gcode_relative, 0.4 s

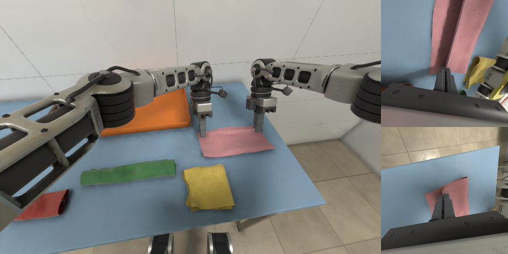R 480 -253 25, -47 -7 -88, -87 -13 47, 2. L 454 -45 26, -47 -8 -88, -87 -13 48, 2. Base. Head 0 49. Camera 118 0 443, 66 0 -75, 0 -100 0

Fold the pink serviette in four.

T1 G91 G1 X0.2 Y0.0 Z-2.9 A0.0 B0.0 C0.0 S3.3
T2 G91 G1 X1.2 Y0.7 Z-2.4 A0.0 B0.0 C0.0 S3.1
